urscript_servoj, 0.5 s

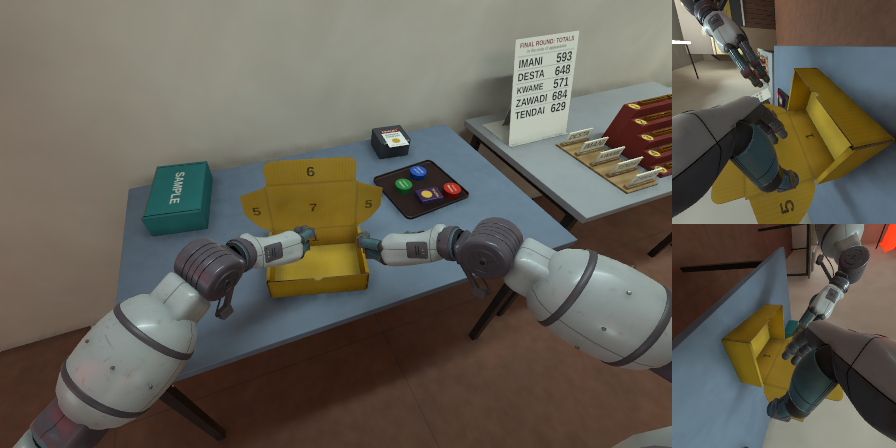R joints 16 57 -26 123 57 -31 -71, 592 -220 169, 81 1 -59, -1 100 -1, 80, tips 21 8 153, 30 108 155, 5 108 155. L joints 29 32 -38 117 30 -46 -59, 647 27 158, 82 1 -58, -2 100 0, 64, tips 21 -16 153, 30 -101 155, 6 -100 155. Torso joints 550. Base. Head -10 47. Camera 130 -13 750, 67 -12 -73, -17 -98 0
servoj([0.2789, 0.9989, -0.4482, 2.1486, 0.9871, -0.5480, -1.2472]) # right
rq_move(83) # right
set_thumb([0.021, 0.008, 0.153]) # right
set_index([0.030, 0.108, 0.155]) # right
set_middle([0.005, 0.108, 0.155]) # right
servoj([0.5028, 0.5518, -0.6633, 2.0470, 0.5243, -0.8033, -1.0263]) # left
rq_move(118) # left
set_thumb([0.021, -0.016, 0.153]) # left
set_index([0.030, -0.101, 0.155]) # left
set_middle([0.006, -0.100, 0.155]) # left
set_torso([0.550])
set_base([0.000, 0.000, 0.0000])
set_head([-0.1753, 0.8207])

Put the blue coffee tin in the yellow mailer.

servoj([0.2795, 0.9990, -0.4494, 2.1473, 0.9894, -0.5469, -1.2491]) # right
set_middle([0.005, 0.109, 0.155]) # right
servoj([0.5027, 0.5512, -0.6635, 2.0460, 0.5236, -0.8036, -1.0261]) # left
rq_move(117) # left
set_base([-0.003, -0.077, 0.0683])
